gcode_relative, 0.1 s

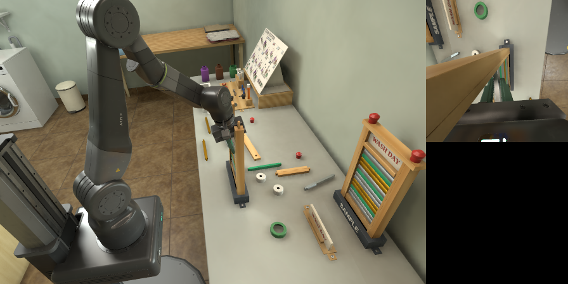R 471 207 219, 24 0 -97, -97 0 -24, 14. Base. Camera 357 -487 814, 4 78 -62, 99 -12 -9

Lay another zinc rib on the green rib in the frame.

G91 G1 X-0.2 Y0.0 Z-0.7 A0.0 B0.0 C0.0 S28.3
